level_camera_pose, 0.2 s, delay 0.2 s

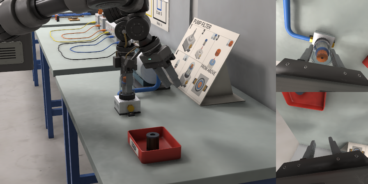R 103 424 1371, 50 87 3, -52 28 81, 44. L -46 502 1590, 0 100 0, 32 0 -95, 57. Base. Camera 596, 0 31 95, 100 1 0
R526606593550587503448528581044 L489626647500600500532500405057 B500500500

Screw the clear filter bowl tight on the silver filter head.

L488626648500600500528500404076
